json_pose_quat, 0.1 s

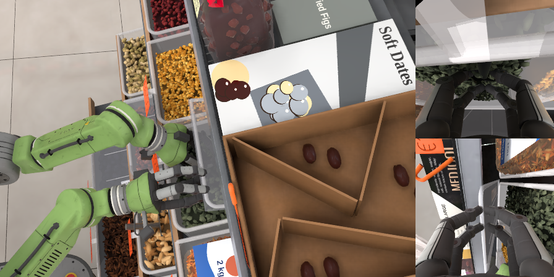R 565 31 1222, 98 0 20, 20 1 -98, 0, tips 18 -10 145, 18 6 143, -18 7 144, -18 -9 145. L 607 145 1099, 76 -7 -64, 13 99 4, 16, tips 18 14 146, 18 -18 146, -18 -6 147, -18 9 147. Camera 449 -333 2070, 15 47 -87, 98 -17 8
{"right": {"position": [0.565, 0.031, 1.222], "rotation": [0.550, -0.444, 0.451, -0.546], "gripper": 0.000, "thumb": [0.018, -0.010, 0.145], "index": [0.018, 0.006, 0.143], "middle": [-0.018, 0.007, 0.144], "ring": [-0.018, -0.009, 0.145]}, "left": {"position": [0.607, 0.145, 1.099], "rotation": [0.422, 0.067, 0.904, -0.009], "gripper": 0.016, "thumb": [0.018, 0.014, 0.146], "index": [0.018, -0.018, 0.146], "middle": [-0.018, -0.006, 0.147], "ring": [-0.018, 0.009, 0.147]}}

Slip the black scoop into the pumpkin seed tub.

{"right": {"position": [0.565, 0.030, 1.222], "rotation": [0.550, -0.444, 0.450, -0.546], "thumb": [0.018, -0.002, 0.141], "index": [0.018, -0.006, 0.137], "middle": [-0.018, 0.002, 0.143], "ring": [-0.018, 0.004, 0.138]}, "left": {"position": [0.606, 0.145, 1.099], "gripper": 0.026, "thumb": [0.018, 0.021, 0.146], "index": [0.018, -0.024, 0.146], "middle": [-0.018, -0.016, 0.147], "ring": [-0.018, 0.017, 0.147]}}
